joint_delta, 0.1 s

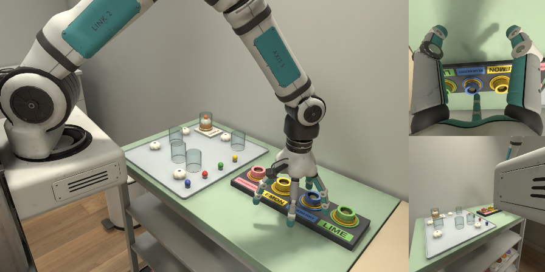R joints 27 41 103 0 36 -67, 534 -245 79, 0 0 -100, 77 64 0, 158, tips 0 -88 147, 83 -27 147, 51 71 147, -52 72 147, -83 -27 147. Torso joints 725. Base. Camera -28 -618 581, 54 71 -45, 80 -60 0

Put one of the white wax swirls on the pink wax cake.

R463468548500485517485t500510500i491503500m494492500r506492499l509503500 B500500500
